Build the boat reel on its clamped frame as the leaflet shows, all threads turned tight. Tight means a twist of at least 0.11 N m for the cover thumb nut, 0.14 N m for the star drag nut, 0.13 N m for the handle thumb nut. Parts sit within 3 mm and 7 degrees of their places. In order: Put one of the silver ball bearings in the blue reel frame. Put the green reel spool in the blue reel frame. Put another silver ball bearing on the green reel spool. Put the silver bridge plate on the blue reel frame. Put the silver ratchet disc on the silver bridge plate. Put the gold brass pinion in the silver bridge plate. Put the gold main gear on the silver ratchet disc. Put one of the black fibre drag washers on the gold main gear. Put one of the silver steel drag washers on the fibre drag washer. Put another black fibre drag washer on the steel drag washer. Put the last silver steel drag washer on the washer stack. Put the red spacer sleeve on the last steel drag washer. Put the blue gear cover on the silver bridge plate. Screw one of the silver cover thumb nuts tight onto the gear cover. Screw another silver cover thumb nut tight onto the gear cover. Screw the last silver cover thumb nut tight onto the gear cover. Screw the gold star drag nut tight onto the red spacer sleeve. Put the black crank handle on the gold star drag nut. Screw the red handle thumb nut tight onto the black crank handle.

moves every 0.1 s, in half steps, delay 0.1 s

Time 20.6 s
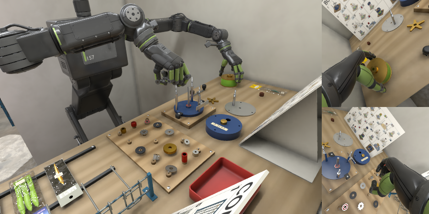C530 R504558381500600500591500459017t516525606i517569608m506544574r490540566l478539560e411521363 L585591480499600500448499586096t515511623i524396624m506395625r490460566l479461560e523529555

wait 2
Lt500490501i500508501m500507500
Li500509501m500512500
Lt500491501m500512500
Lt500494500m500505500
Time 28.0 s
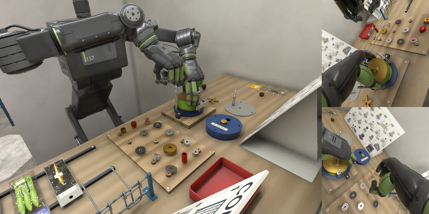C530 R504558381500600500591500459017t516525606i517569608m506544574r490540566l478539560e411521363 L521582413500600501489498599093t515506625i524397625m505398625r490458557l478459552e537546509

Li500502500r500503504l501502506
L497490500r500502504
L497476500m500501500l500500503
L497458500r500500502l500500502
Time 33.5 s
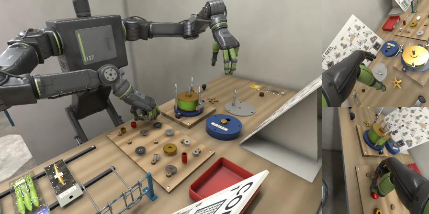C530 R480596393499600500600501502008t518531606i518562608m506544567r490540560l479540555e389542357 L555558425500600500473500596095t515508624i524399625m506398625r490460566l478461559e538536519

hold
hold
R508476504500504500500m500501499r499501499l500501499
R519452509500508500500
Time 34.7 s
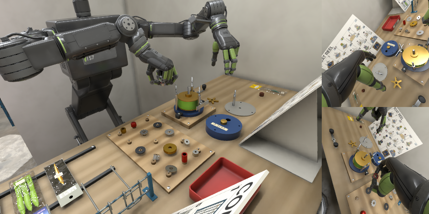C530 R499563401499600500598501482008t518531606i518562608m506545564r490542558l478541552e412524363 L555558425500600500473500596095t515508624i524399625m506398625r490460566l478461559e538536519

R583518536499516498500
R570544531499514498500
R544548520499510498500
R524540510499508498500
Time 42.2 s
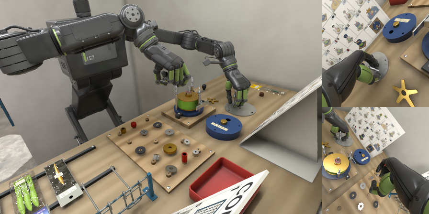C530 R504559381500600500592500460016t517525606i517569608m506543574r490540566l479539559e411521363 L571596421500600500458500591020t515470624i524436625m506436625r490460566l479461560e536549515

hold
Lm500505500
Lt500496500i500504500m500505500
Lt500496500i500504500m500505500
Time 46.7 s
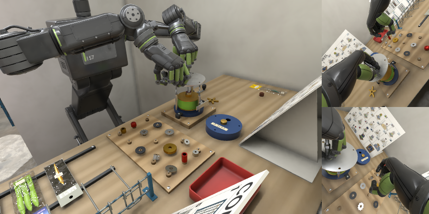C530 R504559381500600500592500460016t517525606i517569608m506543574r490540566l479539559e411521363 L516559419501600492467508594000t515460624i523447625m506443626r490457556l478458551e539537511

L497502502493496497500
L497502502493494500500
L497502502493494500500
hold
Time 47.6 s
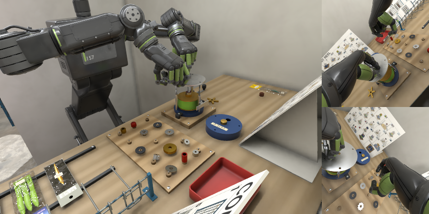C530 R504559381500600500592500460016t517525606i517569608m506543574r490540566l479539559e411521363 L516560419502599487463513592000t515460624i523447625m506443626r490457556l478458551e538538514

hold
hold
L497496502500500500500
hold
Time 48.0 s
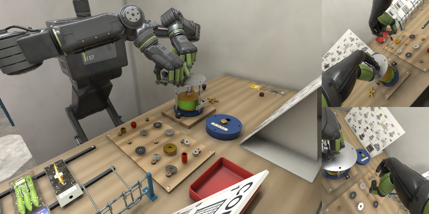C530 R504559381500600500592500460016t517525606i517569608m506543574r490540566l479539559e411521363 L516560419502599487463513592000t514460624i523447625m505443625r490457556l478458551e538538514

L496498501
L496502501500500500500
L496510501
L498516501
L498510501
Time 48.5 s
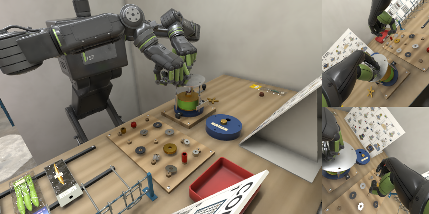C530 R504559381500600500592500460016t517525606i517569608m506543574r490540566l479539559e411521363 L516561419502599487463513592000t514460624i523447625m505443625r490457556l478458551e538539514

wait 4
L498498501
hold
hold
L498512501
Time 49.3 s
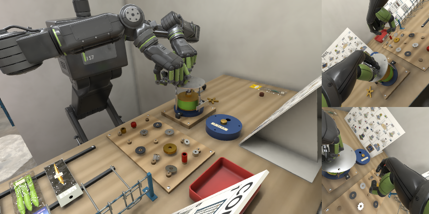C530 R504559381500600500592500460016t517525606i517569608m506543574r490540566l479539559e411521363 L516563419502599487463513592000t514460624i523447625m505443625r490457556l478458551e538540515

L498526501
L498530501
L498528501
L496522501
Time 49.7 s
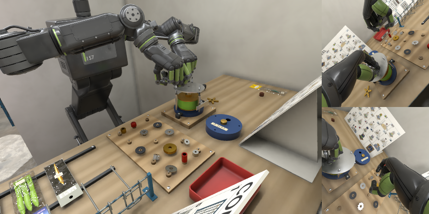C530 R504559381500600500592500460016t517525606i517569608m506543574r490540566l479539559e411521363 L516569419502599487463513592000t514460624i523447625m505443625r490457556l478458551e538542516

L497514500
L497506500
hold
hold
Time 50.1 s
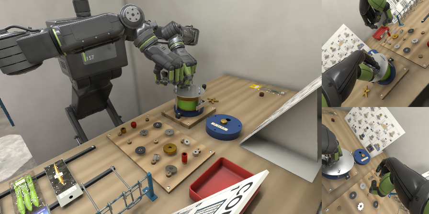C530 R504559381500600500592500460016t517525606i517569608m506543574r490540566l479539559e411521363 L516572419502599487463513592000t514460624i523447625m505443625r490457556l478458551e537544517

Lt499496499i500501500m500505498
Lt500499500m500502499
L498498501t500501500i500499500m500499500
Lt500503500i500497500m500497500
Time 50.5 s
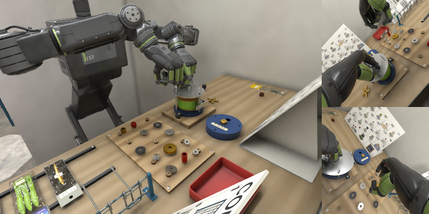C530 R504559381500600500592500460016t517525606i517569608m506543574r490540566l479539559e411521363 L516572419502599487463513592001t514461624i524447625m505443626r490457556l478458551e537544517

Lt500505500i500494500m500495500
Lt500510500i500488500m500491499r500502503l500501501
Lt500509500i500489500m501489500r500503504l501502505
Lt501505500i500493500m501489501r500501505l500501504
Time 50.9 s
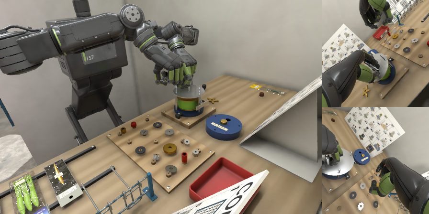C530 R504559381500600500592500460016t517525606i517569608m506543574r490540566l479539559e411521363 L516572420502599487463513592013t514468624i524438625m505440624r490458557l478459552e537544517

Li500499500m501490502r500501503l500501503
Li500502500m501492502r500500502l500500502
L496498498r500500502
L496480498m501492502r500500502l500500502
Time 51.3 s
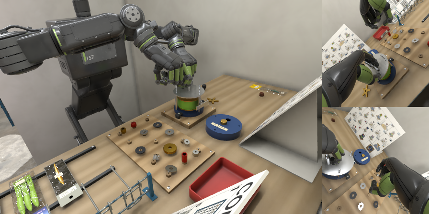C530 R504559381500600500592500460016t517525606i517569608m506543574r490540566l479539559e411521363 L516571420502599487463513592021t515471624i524435625m506436624r490460562l478460556e537544517

L498456497m501492502r500500502e507474493
L499430498m500500501r500500502l500500502e508466487
L497418502m499506500r500500502l501500501e506468481
L494426502m499507499r500500502e505472479
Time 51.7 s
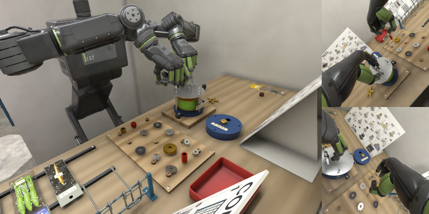C530 R504559381500600500592500460016t517525606i517569608m506543574r490540566l479539559e411521363 L517561419502599487463513592023t515471624i524436625m507429626r490459564l478460559e538539515

L496446501l501501501e503476483
L497470500m500502500
hold
Lm500501500
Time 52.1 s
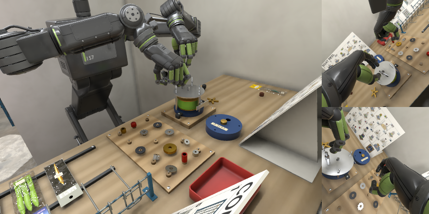C530 R504559381500600500592500460016t517525606i517569608m506543574r490540566l479539559e411521363 L516551420502599487463513592021t515471624i524436625m506435625r490460566l479461560e539534512

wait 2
Rt501497504i500504506m500500505
Rt501488514i501515515m499502521
Rt501476517i504528516m499523542
Rt498470512i506529509m500555544
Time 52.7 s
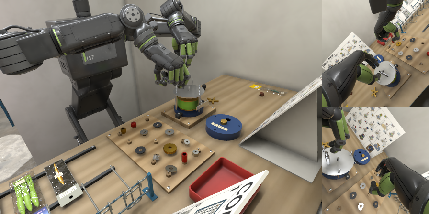C530 R504559381500600500592500460023t518521612i517575616m506543582r490540566l479539559e411521363 L516552420502599487463513592020t515471624i524436625m506436625r490460566l479461560e539534512

Rt499475504i505517502m501553528
Rt498487499i503507499m501536508
Rt499495498i502503499m501517499
Ri501502499m500508499
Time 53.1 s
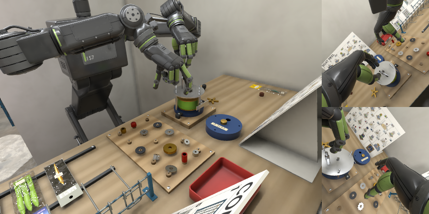C530 R504559381500600500592500460096t516489624i523604625m506598626r490540566l479539559e411521363 L516552420502599487463513592020t515471624i524436625m506436625r490460566l479461560e539534512

R494500499t499507501i500494501m500494500 L500496503
R483512497500494500500t499517501i500487501m500488500 L518496514503496500500
R470530497500486500500t499517501m500488500 L538498529506490501500
R455546493500480500500t500513500m500488500 L560502545508482501500
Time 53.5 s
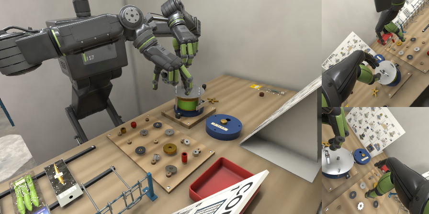C530 R503560381500600500592500461086t515496624i523597627m506597625r490540566l479539559e410522362 L518551421502599488462512592020t515471624i524436625m506436625r490460566l479461560e539534514

R441558491500474500500t500513500i500493499m500488500 L576504554511478502500
R436566490500470500500t500514500i500490500m500488500 L581514557511478502500
R436568490501470502500t500512500i500489500m500488500 L574526555510480503500
R439564490503470500500t500503500i500489500m500493500 L558528542508484501500
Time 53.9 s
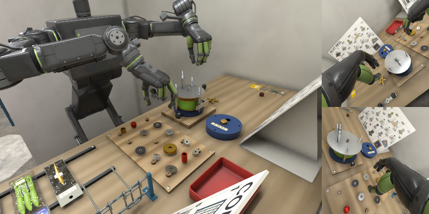C530 R492572379500600499598500479055t515514624i523586626m506582625r490540566l479539559e397530357 L534553432502600495449505586020t515471624i524436625m506436625r490460566l479461560e537533525

R441560491502472499500t500502500i500490500m500495500 L538520529506488501500
R453546492500480500500t500502500i500495500m500496500 L518510514
R466532495500486500500t500501500i500499500m500498500 L505502504502498499500
R483514497t501506499i500497499m500496499r500500498l500501498
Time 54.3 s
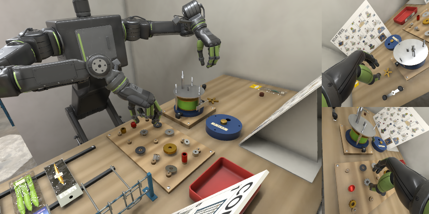C530 R480585377500600500600500499039t515520624i523574626m506574625r490540566l479539559e383537356 L543558439500600499441501581020t515471624i524436625m506436625r490460566l479461560e535534532

Rt500502500m500499500r501500500l500501500
Rt500499500i500499500l500500501
Rt500498500r500500501
Rm500501500 L496496501
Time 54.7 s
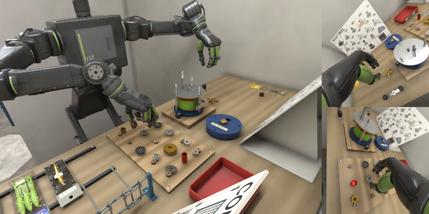C530 R478587377500600500600500502036t515522624i524572625m506572625r491540566l479539560e381538356 L544558439500600500441501581020t515471624i524436625m506436625r490460566l479461560e535534531

hold
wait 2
R498512501
R497526502
R497532502
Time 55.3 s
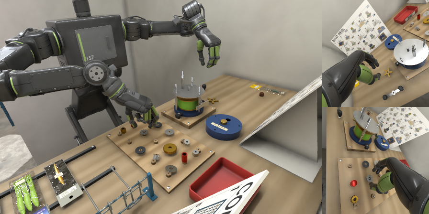C530 R478589377500600500600500502036t515521624i524572625m506573625r490540566l479539560e381538356 L544558439501600500441501581020t515471624i524436625m506436625r490460566l479461560e535534531

R498528501
R498522501
R497516500
hold
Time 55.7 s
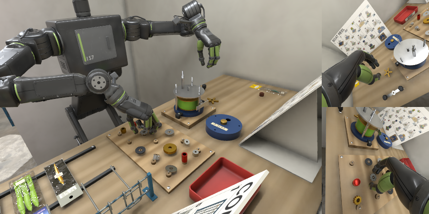C530 R478595377500600500600500502036t515521624i524572625m506573625r490540566l479539560e381541356 L544558439501600500441501581020t515471624i524436625m506436625r490460566l479461560e535534531

hold
R498498501
hold
R498498501500498500500
hold
Rt500509500i500495500m500495500
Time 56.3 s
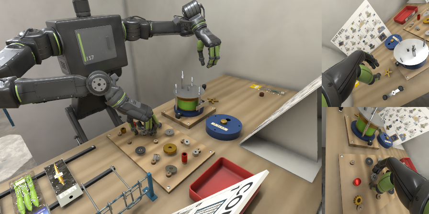C530 R478596377500600500600500502036t515521624i524572625m506572625r490540566l479539560e381542356 L544558439501600500441501581020t515471624i524436625m506436625r490460566l479461560e535534531

hold
Rt500504500i500495500m500495500
Rt500503500i500495500m500495500
Rt500501500i500498500m500499500
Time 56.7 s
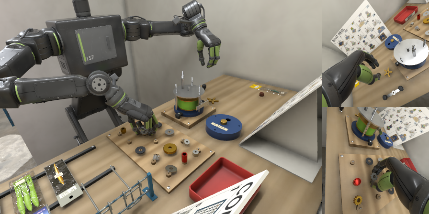C530 R478596377500600500600500502025t515528624i524568626m506568625r490540566l479539560e381542356 L544558439501600500441501581020t515471624i524436625m506436625r490460566l479461560e535534531

Rt501509498i500497499m500497499r500500498l500501498
Rt501516495i499494498m500495497r500500497l501500497
Rt501517495i499493498m500493497l501500497
R497494500t501516495i499491498m500492497r500500497l501500497
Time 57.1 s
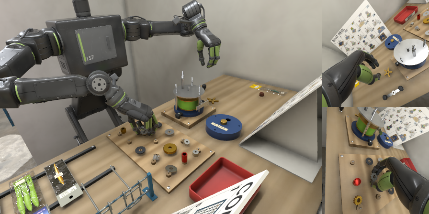C530 R478596377500600500600500502022t515529624i524567625m506567625r490540564l479539558e381542356 L544558439501600500441501581020t515471624i524436625m506436625r490460566l479461560e535534531

R497490502r500500497
R498482501l500500498
R497478500r500500497l500500498
R497476500
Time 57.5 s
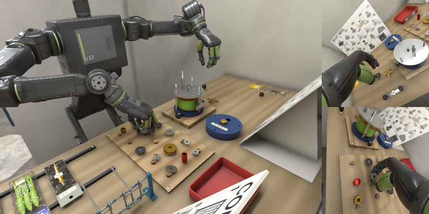C530 R478594377500600500600500502021t515530624i524566626m506567625r490540561l479539555e381541356 L544558439501600500441501581020t515471624i524436625m506436625r490460566l479461560e535534531

R498478501r500501497l500501498
R498484501
hold
Rt502515495r499501498l500501499
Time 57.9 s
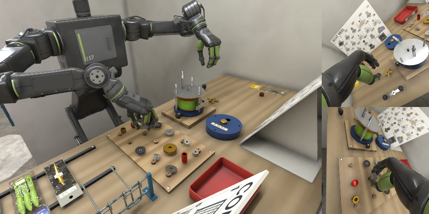C530 R478590377500600500600500502021t515530624i524566626m506567625r490541558l479540553e381539356 L544558439501600500441501581020t515471624i524436625m506436625r490460566l479461560e535534531

R497498500
hold
R501486504t502515496r500502499l500501499
R508466514
R518442524
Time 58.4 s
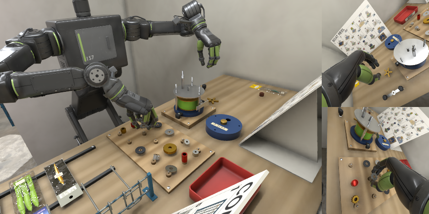C530 R478589377500600500600500502021t515530624i524566626m506567625r490542556l478541551e381539356 L544558439501600500441501581020t515471624i524436625m506436625r490460566l479461560e535534531

R528420532
R530410535
R533406538498500501500 L498498501
R535408541
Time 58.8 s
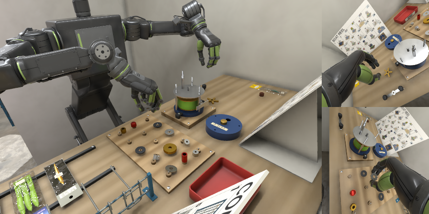C530 R484574383500600500600500503021t515530624i524566626m506566625r490543556l478542551e389532356 L544558439501600500441501581020t515471624i524436625m506436625r490460566l479461560e535534531

R540412548
R546424553
R555436562
R561456570
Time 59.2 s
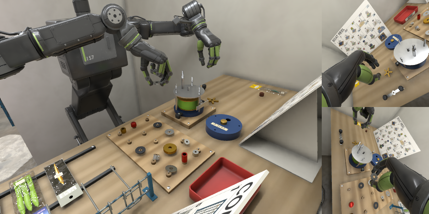C530 R493555394499600500600501503021t515530624i524566626m506566625r490543556l478542551e403521359 L544558439501600500441501581020t515471624i524436625m506436625r490460566l479461560e535534531

R566476573
R567492575
R564506575
R548518556
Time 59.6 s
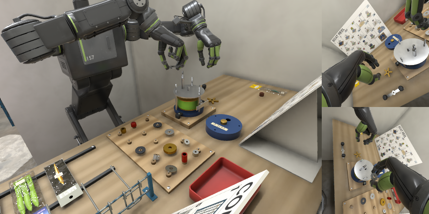C530 R508549409499600500600501503021t515530624i524566626m506566625r490543556l478542551e421516369 L544558439501600500441501581020t515471624i524436625m506436625r490460566l479461560e535534531

R524530530
R506528508
hold
R496500501500500497500
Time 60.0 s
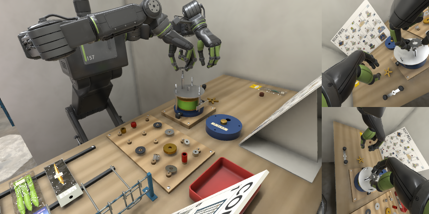C530 R516555417499600500600501502021t515530624i524566626m506566625r490543556l478542551e429518374 L544558439500600500441501581020t515471624i524436625m506436625r490460566l479461560e535534531

hold
R497498500
hold
Rt503516495i498491497m500493498
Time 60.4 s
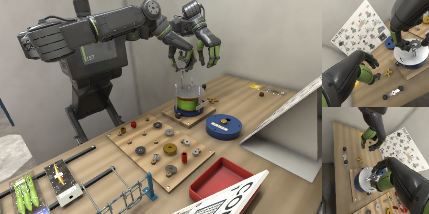C530 R515555417500600500600500503021t515530624i524566626m506566625r490543556l478542551e428518374 L544558439501600500441501581020t515471624i524436625m506436625r490460566l479461560e535534531

hold
hold
R500512500
R502526499
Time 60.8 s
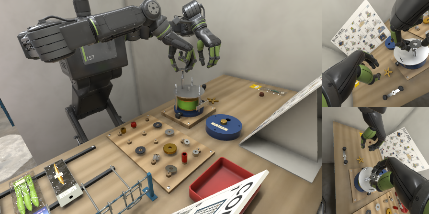C530 R516555417500600500600500502021t516530624i524566625m506566625r490543556l478542551e428518374 L544558439501600500441501581020t515471624i524436625m506436625r490460566l479461560e535534531

R500530500
R498526501
R497514500
hold
